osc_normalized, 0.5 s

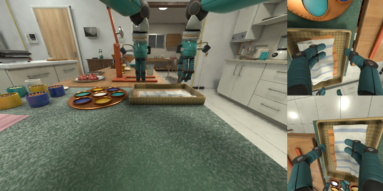R 647 -179 95, 24 -1 -97, -97 -1 -24, 46, tips 0 -32 145, 12 31 147, -12 32 147. L 656 11 90, 24 -1 -97, 97 0 24, 47, tips 0 33 145, 12 -32 146, -12 -32 146. Base. Head 0 22. Camera 190 0 179, 93 0 -38, 0 -100 0

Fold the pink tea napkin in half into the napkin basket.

[-0.171, 0.107, 0.072, -0.001, 0.030, -0.001, 0.27, 0.000, 0.000, 0.000, 0.000, 0.000, 0.000, 0.000, 0.000, 0.000, -0.185, 0.040, 0.079, -0.001, 0.037, 0.001, 0.27, 0.000, 0.000, 0.000, 0.000, 0.000, 0.000, 0.000, 0.000, 0.000, 0.000, 0.000, 0.000, 0.000, 0.000]
